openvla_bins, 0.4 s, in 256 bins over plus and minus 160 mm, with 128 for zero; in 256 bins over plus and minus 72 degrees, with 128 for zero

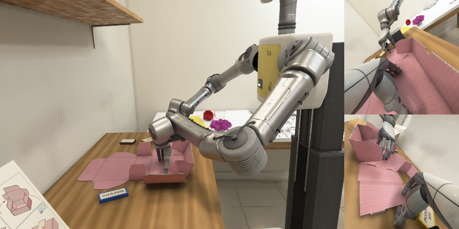R -46 160 1330, -6 99 11, -67 4 -74, 21, tips 15 25 122, 17 77 124, 7 47 80, -11 44 71. L -23 220 1055, 7 96 28, 10 28 -96, 104, tips 8 12 132, 25 -113 135, 6 -114 135, -11 -114 131. Base. Camera 489, -5 -97 -25

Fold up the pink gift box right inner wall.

128 125 122 128 128 128 51 128 128 128 128 128 128 128 128 128 128 128 128 128 128 128 128 128 128 232 128 128 128 128 128 128 128 129 128 128 128 128 128 128 128
